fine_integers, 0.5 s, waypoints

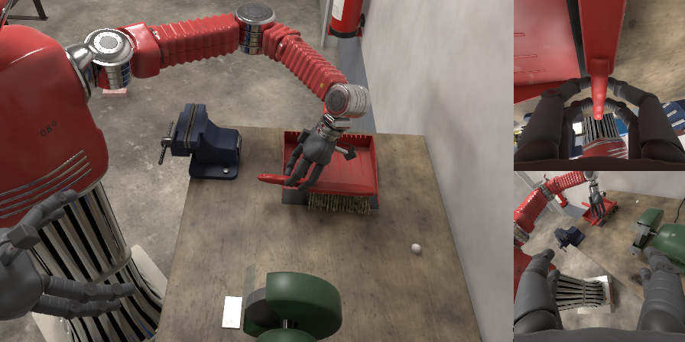R 485 -20 374, -16 79 -60, 95 -4 -31, 126, tips 18 -74 147, 18 74 147, -18 74 147, -18 -74 147. L 409 464 71, -15 -41 -90, 69 -69 21, 15, tips 18 15 145, 18 -16 146, -18 -16 146, -18 15 146. Camera 842 -54 858, -49 45 -75, 66 75 1
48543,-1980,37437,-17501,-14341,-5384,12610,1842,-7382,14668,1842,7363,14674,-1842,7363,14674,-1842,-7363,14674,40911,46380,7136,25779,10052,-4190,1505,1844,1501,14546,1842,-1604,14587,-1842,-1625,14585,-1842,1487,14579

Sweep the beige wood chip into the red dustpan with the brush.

48535,-2000,37442,-17504,-14345,-5397,12610,1842,-7381,14669,1842,7362,14675,-1842,7362,14675,-1842,-7362,14675,35296,51932,7594,26393,10577,-4963,37,1842,-1326,12982,1842,2483,12004,-1842,2482,11995,-1842,-2455,12034
